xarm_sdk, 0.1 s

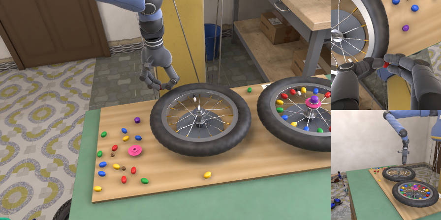R 499 -214 124, 1 -1 -100, -60 -80 0, 3, tips 0 -15 159, 15 4 158, -15 15 161. Camera 1359 -313 789, -74 9 -67, 22 97 -11
arm.set_servo_cartesian([498.5, -213.7, 124.4, 179.8, -1.0, -37.1])
arm.set_gripper_position(14)
arm.move_thumb(0.0, -15.3, 158.9)
arm.move_index(15.2, 4.5, 157.9)
arm.move_middle(-15.2, 15.1, 161.1)

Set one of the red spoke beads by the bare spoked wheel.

arm.set_servo_cartesian([505.8, -189.8, 127.1, 179.9, -0.9, -21.6])
arm.set_gripper_position(1)
arm.move_thumb(0.0, -11.0, 156.6)
arm.move_index(15.2, 5.1, 157.7)
arm.move_middle(-15.2, 7.2, 157.1)
